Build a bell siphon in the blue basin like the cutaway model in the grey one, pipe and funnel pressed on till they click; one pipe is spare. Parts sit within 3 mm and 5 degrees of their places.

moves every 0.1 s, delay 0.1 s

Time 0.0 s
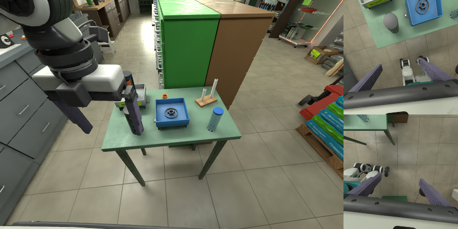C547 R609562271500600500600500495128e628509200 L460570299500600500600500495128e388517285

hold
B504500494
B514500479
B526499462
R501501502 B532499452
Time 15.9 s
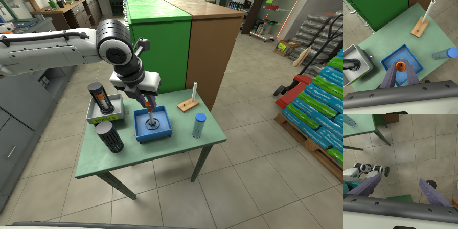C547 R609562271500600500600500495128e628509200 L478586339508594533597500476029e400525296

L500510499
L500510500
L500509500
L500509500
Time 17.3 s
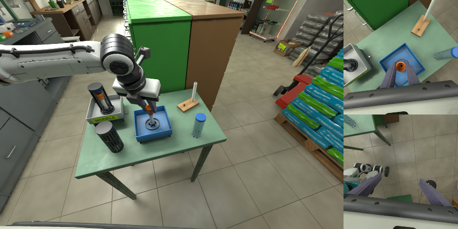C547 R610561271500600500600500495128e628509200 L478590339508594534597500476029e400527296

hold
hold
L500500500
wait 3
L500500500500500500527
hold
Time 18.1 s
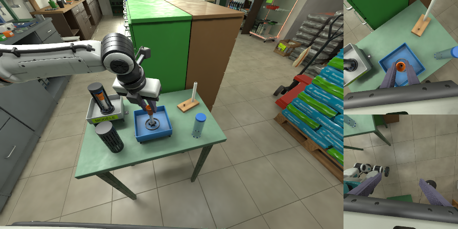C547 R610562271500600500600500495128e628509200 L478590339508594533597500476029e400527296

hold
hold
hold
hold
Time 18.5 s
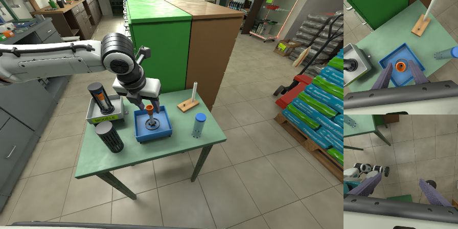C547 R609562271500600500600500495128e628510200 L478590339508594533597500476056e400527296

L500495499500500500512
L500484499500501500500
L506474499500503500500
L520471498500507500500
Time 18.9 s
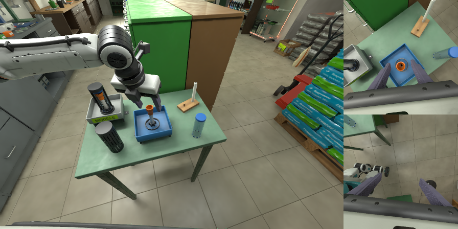C547 R610561271500600500600500495128e628509200 L478586339509594533597500475068e400526296

L535476496500511500500
L545485495500513500500
L550495494500514500500e536493513
L552502493500515500500
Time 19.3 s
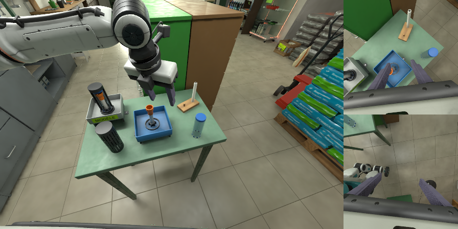C547 R610561271500600500600500495128e628509200 L494577337514594531591500459068e409522300

L551506494500515500500
L551508494500515499500
L549511494500514499500
L545513494501512499500
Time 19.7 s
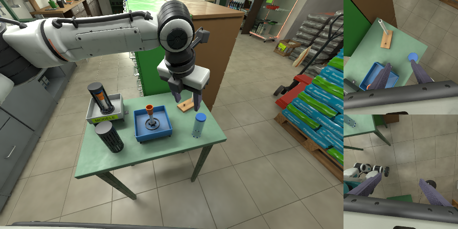C547 R610561271500600500600500495128e628509200 L517579334520594527580500440068e427522305

L537513496501509500500e529504502
L521513498500505500500
L508509499500502499500
L502505499
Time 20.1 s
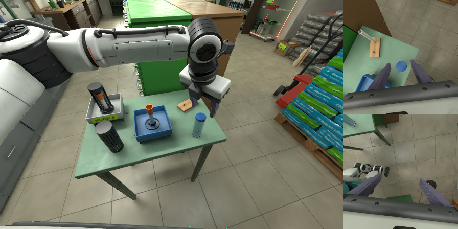C547 R609561271500600500600500495128e628509200 L530585332523594524572500431068e439524306

hold
hold
hold
L499510501
L499520501
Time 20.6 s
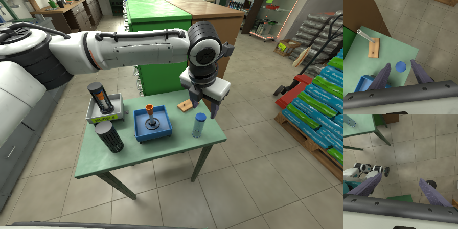C547 R609561271500600500600500495128e628509200 L530586332524594524572500431068e440525306

L500530501
L500535501
L500530500
L500519500
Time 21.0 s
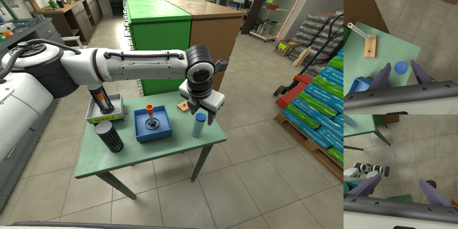C547 R609561271500600500600500495128e628509200 L530598333524594524572500431068e439532307

L500508500
L500502500
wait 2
L500501500500500500463
L500501500500500500460
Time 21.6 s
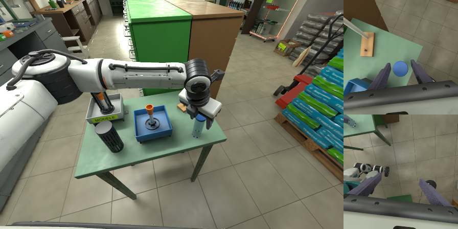C547 R610561271500600500600500495128e628509200 L530603333524594524572500431068e439535307

L500501500500500500460
hold
L500500500500500500460
L500500500500500500460
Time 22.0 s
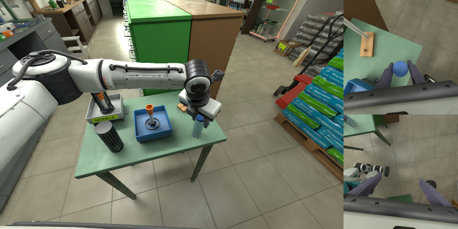C547 R610561271500600500600500495128e628509200 L530603333524594525572500431041e439535307

hold
L500498500
L499487500
L498474500e497482499
L492462501500498500500e494478499
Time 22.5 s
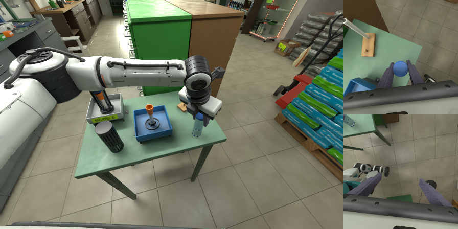C547 R610561271500600500600500495128e628509200 L530599333524594525572500431041e439534307

L484455502500497500500e488478498
L475455504500496500500e479476496
L468459504500496501500
L464462505500496500500
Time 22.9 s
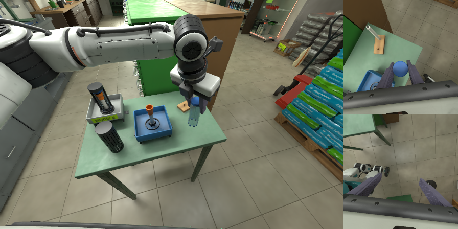C547 R609561271500600500600500495128e628510200 L522581334523594526575500434041e433524306

L461466505499496500500
L457469506499496501500
L455472506500496501500
L454476506500496500500e465491486
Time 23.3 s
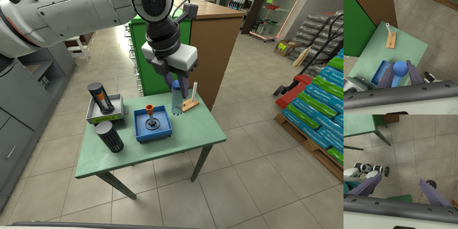C547 R610561271500600500600500495128e628510200 L504566336521594527579500439041e419518302

L453480506500496500500
L454486506500497501500
L459493505500497501500
L475503504
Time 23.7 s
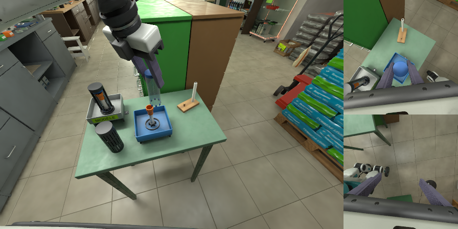C547 R610562271500600500600500495128e628510200 L484558339520594529582500443041e404516296

L490510501
L498509501
hold
hold
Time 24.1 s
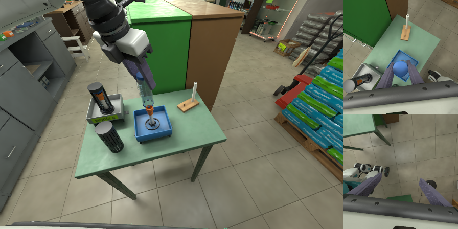C547 R609562271500600500600500495128e628510199 L479561340519594529583500444041e399518293

hold
L500507499
L501516499
L500527499
L500535500e496513500
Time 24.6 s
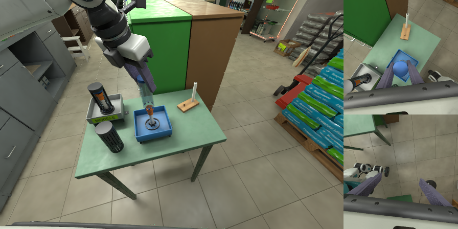C547 R609562271500600500600500495128e628510200 L479565340519594529583500444041e398520294

L500542500e496515500
L500545500
L500538500
L500528499
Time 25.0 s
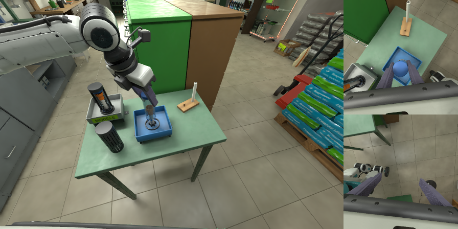C547 R610562271500600500600500495128e628510200 L479582340519594529583500444041e396527294

L500519500
L500513500
L500507500
hold
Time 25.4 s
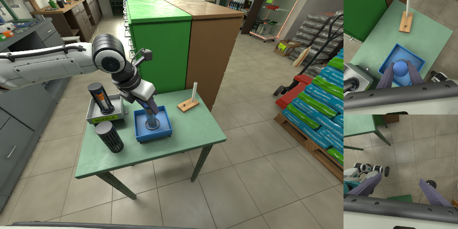C547 R609562271500600500600500495128e628510200 L479592340519594529583500444041e396532294

hold
L500501500499500500527
hold
L500501499500500500500
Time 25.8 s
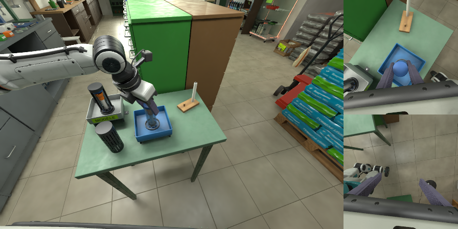C547 R609562271500600500600500495128e628510200 L479592340519594528583500444041e396532294

hold
hold
hold
L500494500500500500516
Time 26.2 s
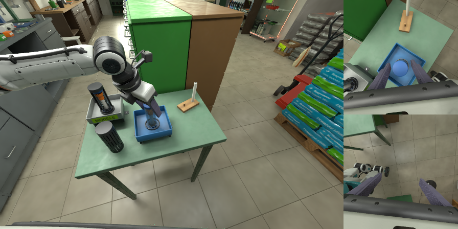C547 R610562271500600500600500495128e628510200 L479593339519594528583500444068e396532294

L500483500
L497471499500498500500
L490462495500494500500e496481495
L480463489500492500500e487480488
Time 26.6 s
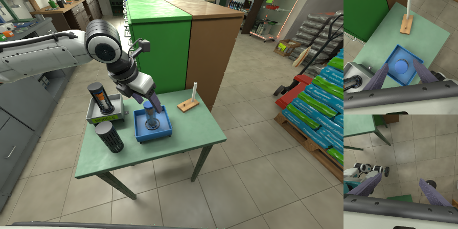C547 R609562271500600500600500495128e628510199 L478583339519594529584500446084e395530294

L469472483500491500500e479486481
L462484479500490500500
L458495477499490500500
L457503477499490500500
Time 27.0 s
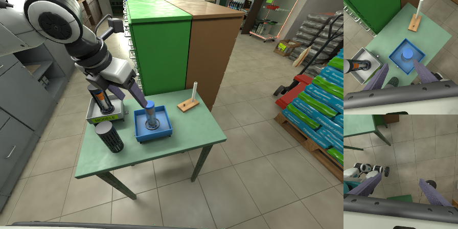C547 R610561271500600500600500495128e628510200 L464573331515594532591500459084e386524286

L458509477499490501500
L460513478499491501500
L464516480499493500500
L474516485500495500500
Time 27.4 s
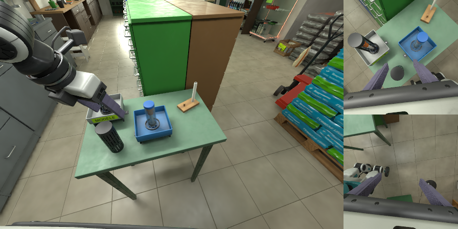C547 R610561271500600500600500495128e628510200 L446577322510594533596500472084e373527271

L486514492500497501500
L495509497
hold
L500501500
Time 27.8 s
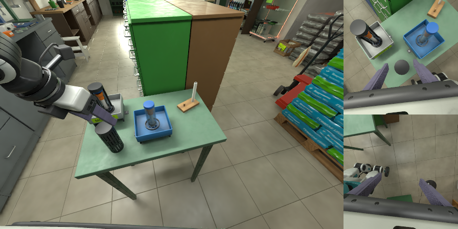C547 R609561271500600500600500495128e628510200 L440582318508594534597500476084e368531262

hold
hold
L501509500
L501520500
L500531500
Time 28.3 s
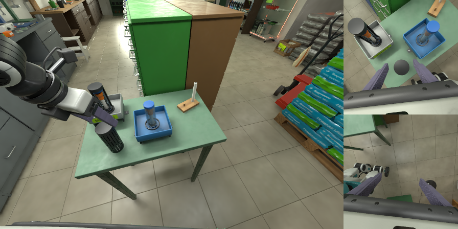C547 R609561271500600500600500495128e628509200 L440585319508594533597500476084e368531262

L500535500e498508497
L500529500e499505498
L500518500
L500509499
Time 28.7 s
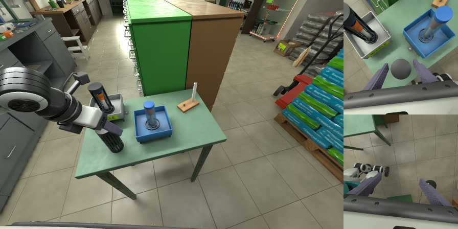C547 R610562271500600500600500495128e628509200 L440598319508594533597500476084e368535262

hold
hold
hold
L500500500500500500463
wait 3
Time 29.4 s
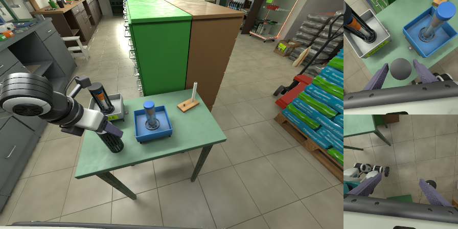C547 R610561271500600500600500495128e628510200 L440599318508594533597500476084e368535262

hold
hold
L500500500500500500490
L500500500500500500490
L500494500
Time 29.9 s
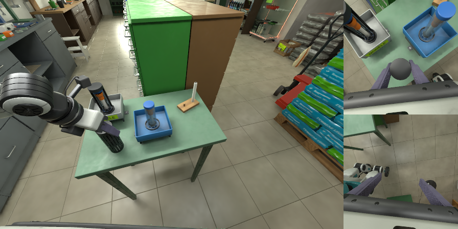C547 R610561271500600500600500495128e628510200 L440599318508594533597500476057e368535262

L500482501
L502467502
L505456503
L510451505
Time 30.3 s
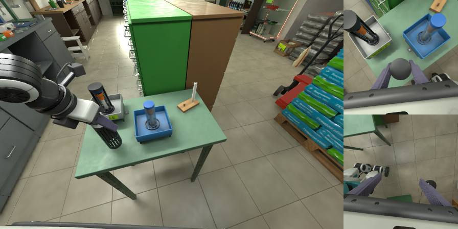C547 R610561271500600500600500495128e628510200 L441589319508594533597500476057e368533262

L515452508
L520454512e518477526
L524457515e523474528
L528460517
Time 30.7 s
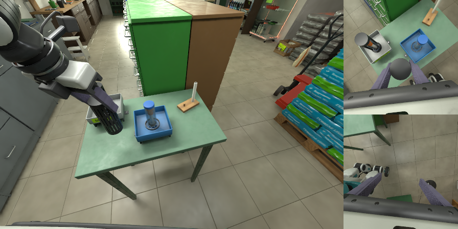C547 R610561271500600500600500495128e628509200 L448568323508594533597500476057e374525271

L533465519
L536470521
L539474524
L540481524
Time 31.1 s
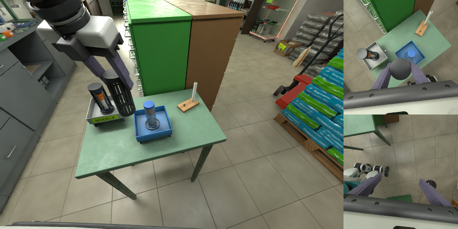C547 R609562271500600500600500495128e628510200 L463553331508594533597500476057e388515285

L539490523
L529500517e525494513
L515510509501500499500e510499505
L504510503e500504501
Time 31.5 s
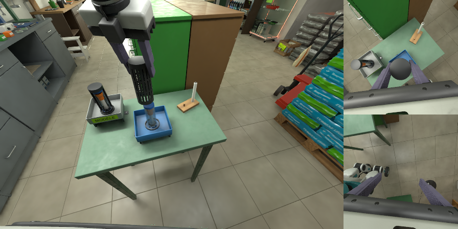C547 R609562271500600500600500495128e628510199 L478550340508594533597501476057e404510294

L500506501
hold
L500500500
hold
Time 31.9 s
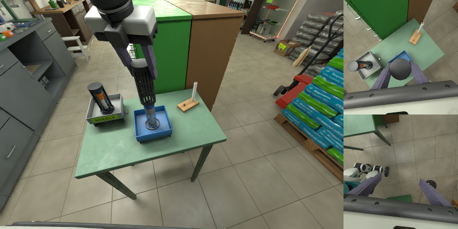C547 R610561271500600500600500495128e628509200 L478552340509594534597500476057e404511294

L499505500
L499513500
L500524500
L500536500
